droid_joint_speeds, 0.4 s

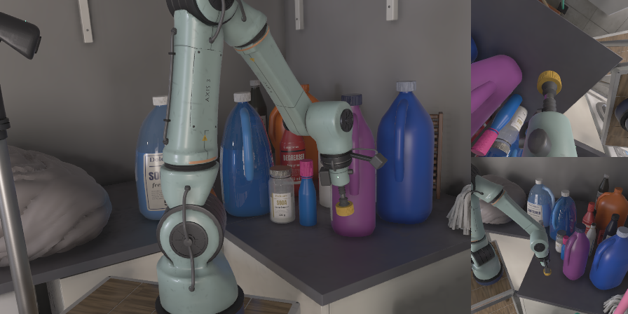R joints 71 3 43 139 -8 30 -113, 540 -297 130, 13 -11 -99, -99 -3 -13, 0. Camera -470 -450 496, 90 36 -23, 36 -93 -7

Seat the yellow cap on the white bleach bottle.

[-0.25, -0.52, 0.09, -0.07, 0.63, -0.04, -0.12, 1.00]
